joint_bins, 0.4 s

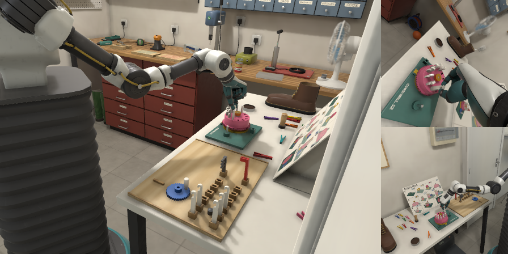R joints 45 -7 60 -3 -64 -26, 681 -174 133, 12 -23 -97, 91 41 1, 1, tips 15 36 124, 16 59 125, 7 45 63, -11 42 56, -22 41 51. Torso joints 459. Base. Camera -8 -953 535, 47 76 -45, 86 -51 5

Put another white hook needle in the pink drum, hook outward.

127 113 105 66 145 206 1 128 128 128 128 128 128 128 128 128 128 128 128 128 128 128 128 128 128 128
